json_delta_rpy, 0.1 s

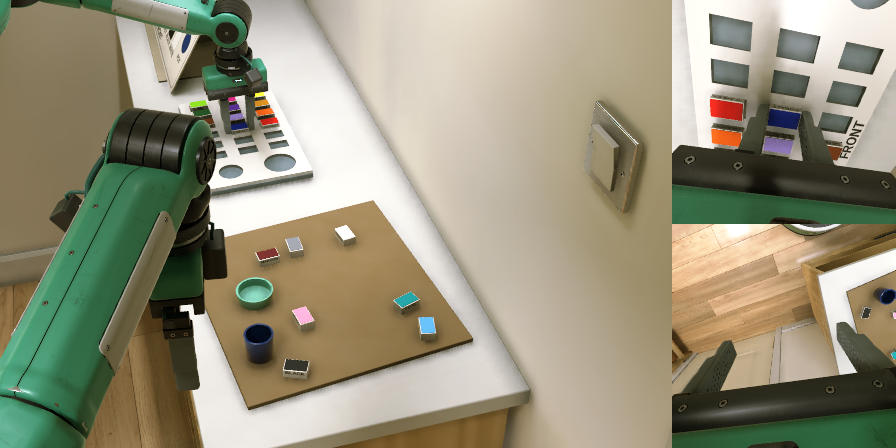R 438 -245 328, 0 0 -100, 0 100 0, 110. L 505 603 31, 0 -1 -100, -98 -18 0, 33. Camera 505 -909 974, 9 78 -62, 99 -13 -1

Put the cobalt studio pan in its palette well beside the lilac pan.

{"left": {"grip": 0.44}}
